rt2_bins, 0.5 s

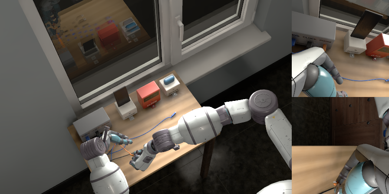R 750 221 58, 67 16 -72, -51 81 -29, 0, tips 22 47 153, 25 70 155, 9 55 84. L 825 219 105, -32 -73 -60, -82 -11 57, 9, tips 22 -37 153, 24 -79 155, 9 -54 93. Base. Camera 81 417 1946, 43 -19 -88, -51 -86 -7

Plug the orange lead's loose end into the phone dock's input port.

0 141 112 136 94 96 188 255 128 128 128 128 128 128 128 128 128 128 128 128 128 128 128 236 128 128 128 128 128 128 128 128 128 128 128 128
